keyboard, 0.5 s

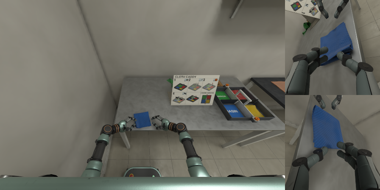R 94 744 363, -72 48 50, -1 -73 68, 20, tips 0 -19 145, 12 18 147, -12 18 147. L -70 744 350, 72 48 50, -1 73 -69, 20, tips 0 19 145, 12 -18 146, -12 -18 147. Base. Head 0 49. Camera 1595, 0 75 66, 100 0 0

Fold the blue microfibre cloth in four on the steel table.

R> d5 r19 k6 e1 l1 x1 L> a5 r20 k6 q1 j1
